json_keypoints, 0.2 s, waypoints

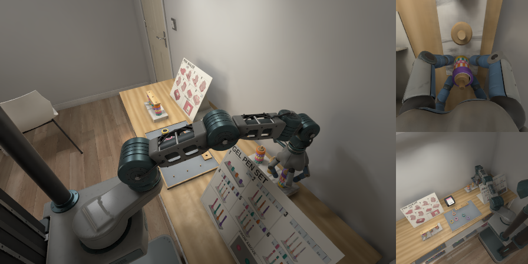R 738 -92 79, 1 0 -100, 70 -71 0, 54, tips 0 -37 157, 36 0 157, 0 36 157, -36 0 157. Base. Camera 218 -404 757, 31 71 -64, 89 -44 -5
{"arm": {"points": [737.3, -91.6, 198.7, 712.1, -65.3, 78.5, 764.1, -118.0, 78.8], "thumb": [0.0, -37.0, 157.3], "index": [36.3, 0.0, 156.8], "middle": [0.0, 36.0, 156.8], "ring": [-36.4, 0.0, 156.9]}, "base": [0.0, 0.0, 0.000]}

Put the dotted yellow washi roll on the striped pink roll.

{"arm": {"points": [736.6, -91.7, 243.5, 710.8, -65.0, 123.4, 763.5, -118.3, 123.7], "thumb": [0.0, -37.1, 157.6], "index": [36.7, 0.0, 157.6], "middle": [0.0, 37.2, 157.7], "ring": [-37.1, 0.0, 156.9]}}
